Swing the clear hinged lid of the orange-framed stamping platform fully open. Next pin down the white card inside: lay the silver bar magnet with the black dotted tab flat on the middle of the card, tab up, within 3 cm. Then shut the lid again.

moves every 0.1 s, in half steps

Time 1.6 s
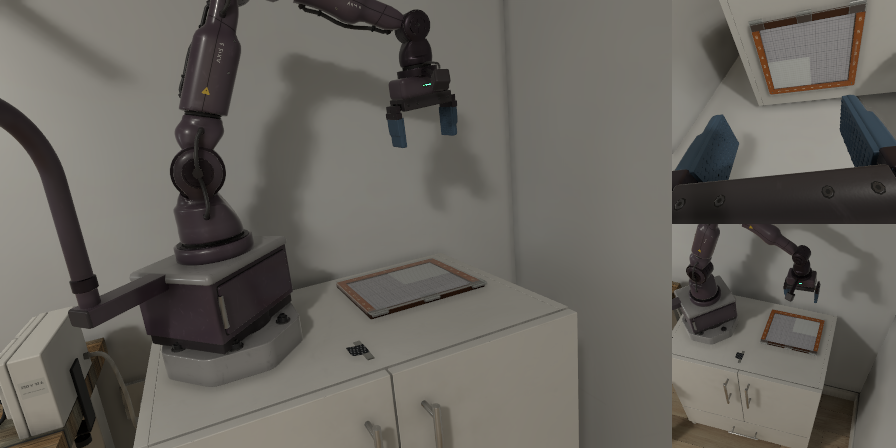C513 R540515451504599509406507467094e468442431

hold
R500502500
R503512500494494499500
R510528503486486498500
R516544506480478497500
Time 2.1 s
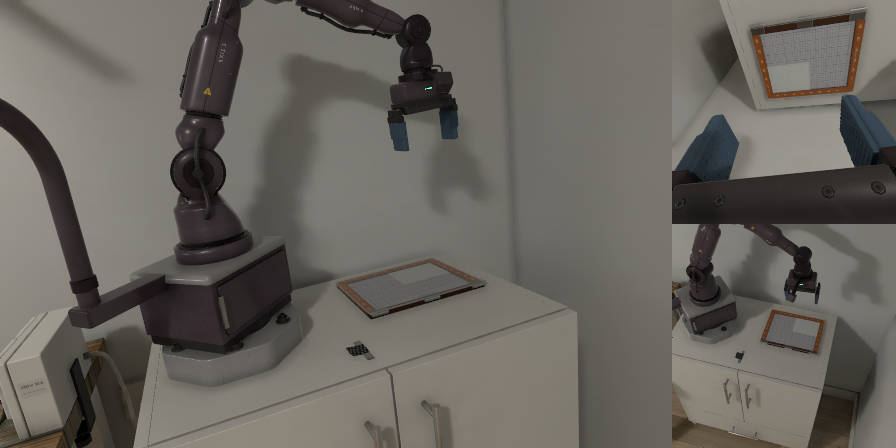C513 R541518451505600505408506462094e470443432

R523558508473468497500
R528570515468458493500e547526525
R530580525467448492500e551532530
R532588534467438492500e553540536
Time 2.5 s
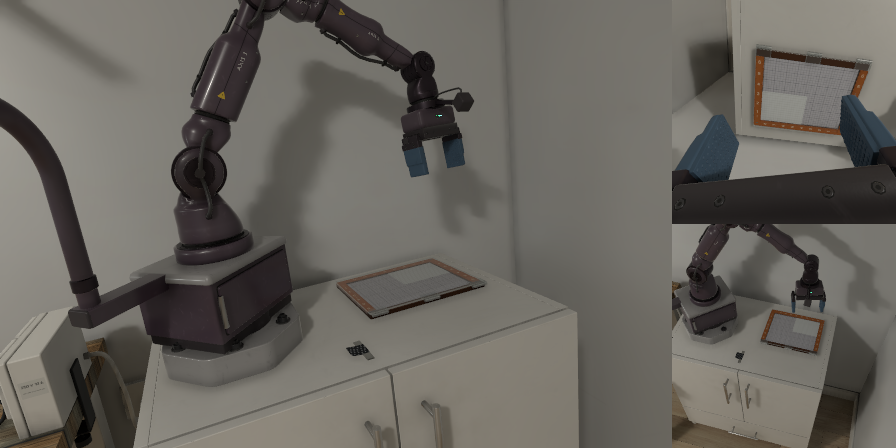C513 R546532454510598485423498436094e480448437

R530594550467430492500e553546543
R525600563470426492500e551552547
R516602574475424493500e546556548
R505600583482424496500e540556545
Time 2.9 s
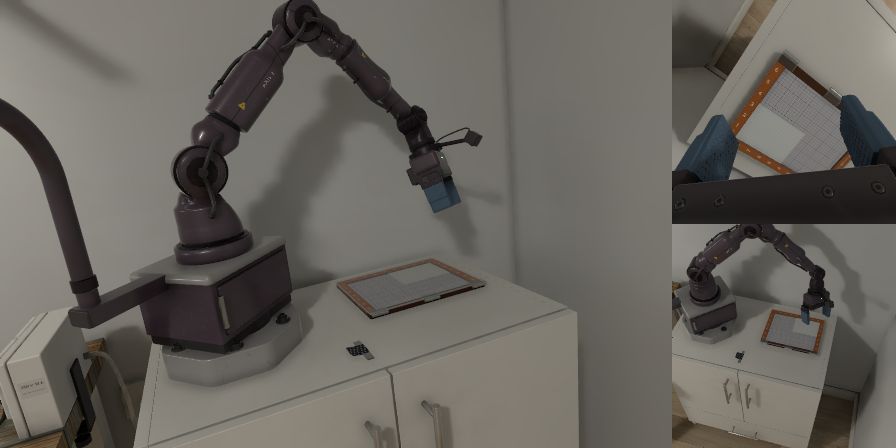C513 R551554466527593474466484407094e491460447

R491596585486426498500e531556544
R482588582490432500500e525552541
R476578573496440501500e519546533
R475564562497452502500e514538527
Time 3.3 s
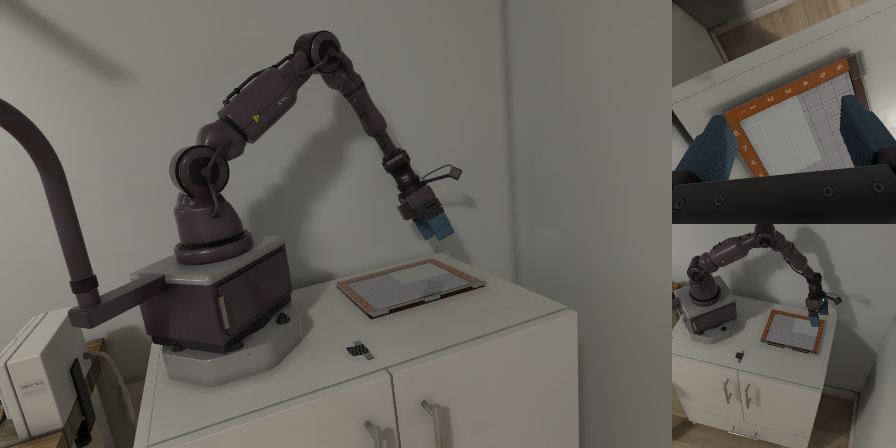C513 R548573484539591483514476404094e497471456

R478546545500466503500e509528520
R485528528501478502500e504516512
R493512510
hold
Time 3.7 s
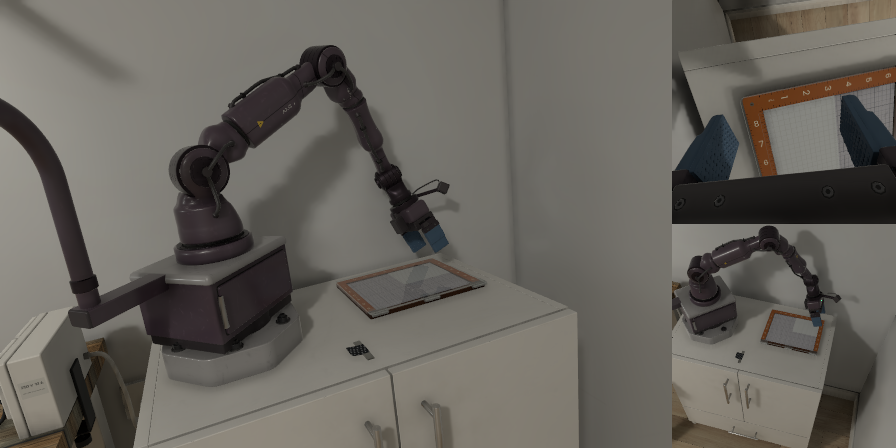C513 R545580490540591490532476408094e498475459

hold
R502514496e511512495
R504528495e520524491
R505532494e524528488
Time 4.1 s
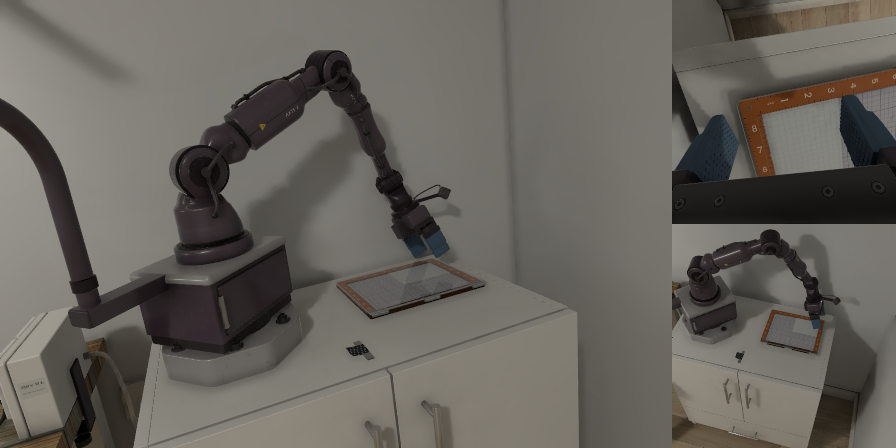C513 R545583489540591490532476408094e500478458

R507528493e521526488
R507518493e513516491
R505506494
R502498496
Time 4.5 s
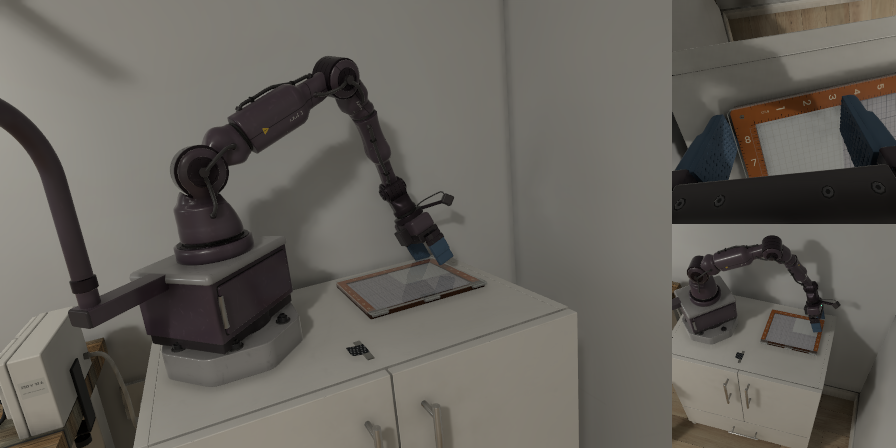C513 R547586488540591490532476408094e503481456

R500494497
R500486497
R499476496
R501462494
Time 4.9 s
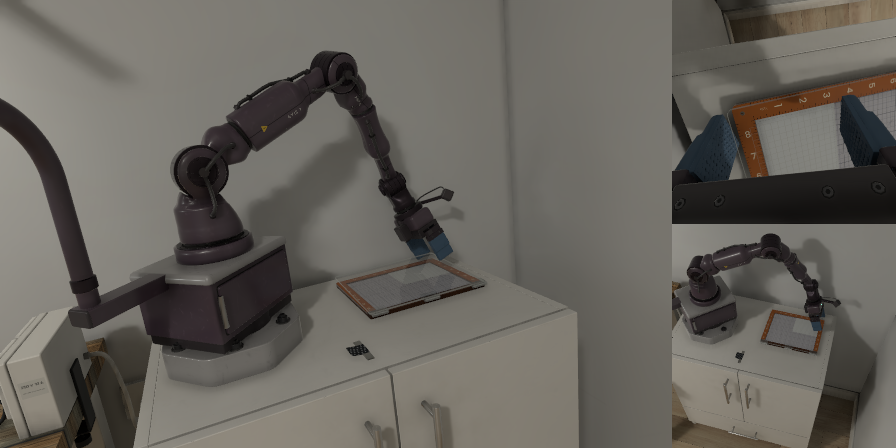C513 R547583488540591490532477408094e502479455

R501452492
R504440488496500498500
R506428484495500496500
R509418474494498495500
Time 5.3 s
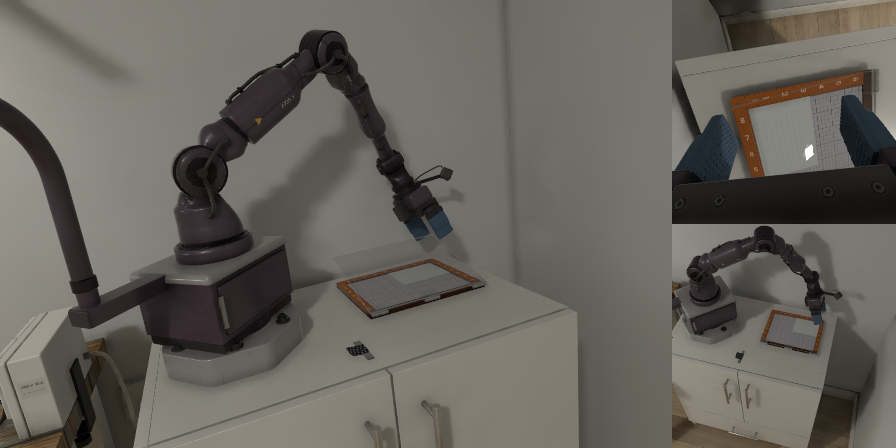C513 R547569485541590489531474409094e499471451

R513414466495498493500
R516414454495500493500
R518416446495500493500
R522430438499498496500
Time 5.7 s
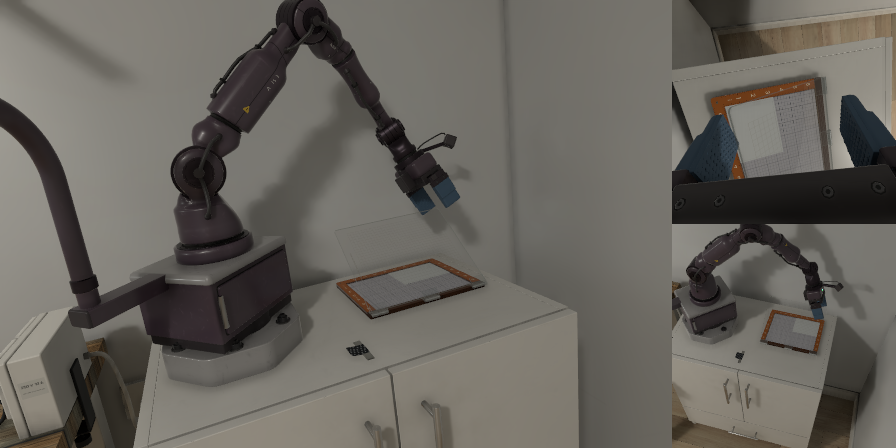C513 R551551476545588487531470410094e492459442

R522446435505498497491
R522462435505500497500
R520472442506500498472
R519480447510500500500
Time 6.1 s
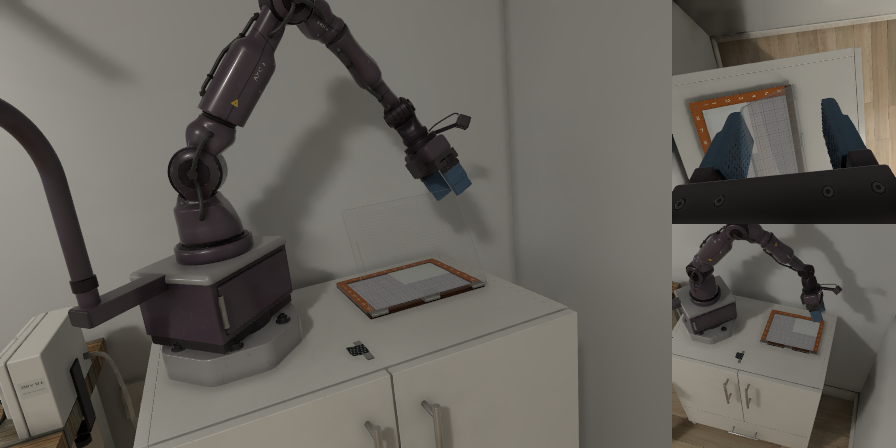C513 R555543463547588492531475409062e487453432

R517484448514500502477
R518488450515500504500
R518490453515500504480
R516494454515500504500
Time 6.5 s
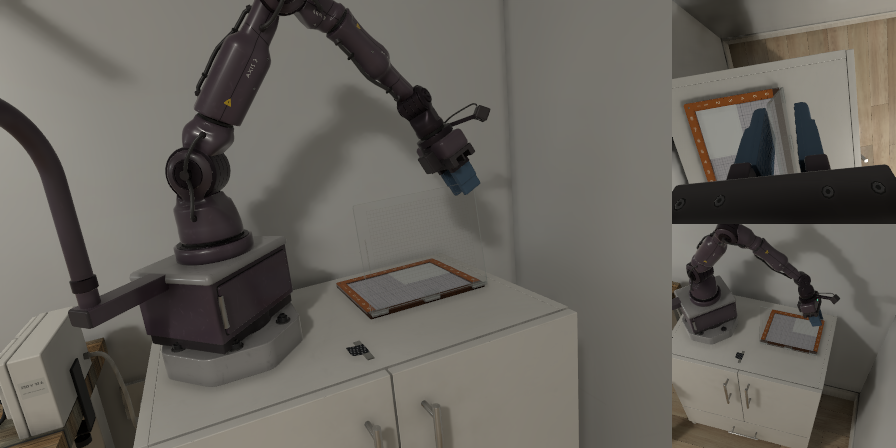C513 R559541452544590501532486406021e486451422

R516500454513500505492
R517506451513500505500
R519512447513500505500
R521518443515500507500
